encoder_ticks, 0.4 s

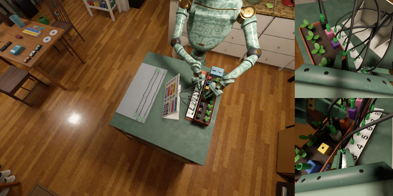R joints 58 1 -79 64 46 -48 44, 566 117 964, 53 48 -70, 66 -75 -1, 12. L joints 66 34 -74 66 91 -43 -4, 655 174 1013, 54 -46 -70, -65 -76 0, 12. Torso joints 450. Base. Camera 1268 0 2093, -36 -24 -90, -39 92 -9
2713,2064,1150,2776,2576,1503,2543,12,2794,2432,1209,2803,3087,1557,1999,12,450,0,0,2048

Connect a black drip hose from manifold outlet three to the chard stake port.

2715,2062,1149,2769,2580,1507,2538,0,2781,2416,1211,2773,3096,1563,1972,0,450,0,0,2048
